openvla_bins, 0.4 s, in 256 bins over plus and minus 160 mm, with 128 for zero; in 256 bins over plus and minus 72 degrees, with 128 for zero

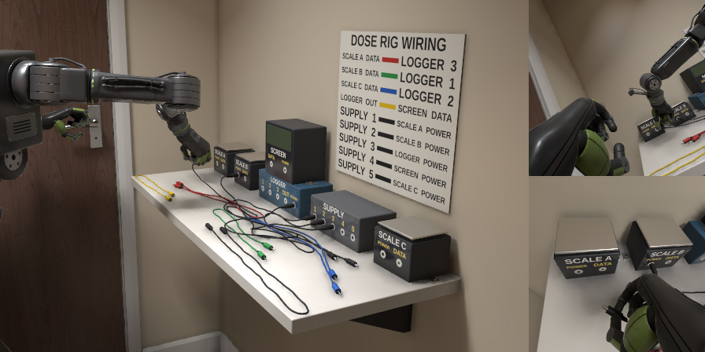R -227 -38 1932, -20 77 61, 96 27 -2, 0, tips 18 36 106, 19 55 108, 6 44 64, -10 41 57, -22 41 52. L -556 -141 1855, 79 53 32, -54 84 -7, 9, tips 18 -30 106, 17 -65 108, 6 -43 74, -10 -40 66, -22 -39 60. Base. Camera 504, 1 -97 -25

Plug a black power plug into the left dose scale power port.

114 121 148 139 169 173 2 128 128 128 128 128 128 128 129 127 128 128 128 128 129 127 128 128 128 128 128 128 24 128 128 128 128 128 128 128 128 128 128 128 128 128 128 128 128 128 128
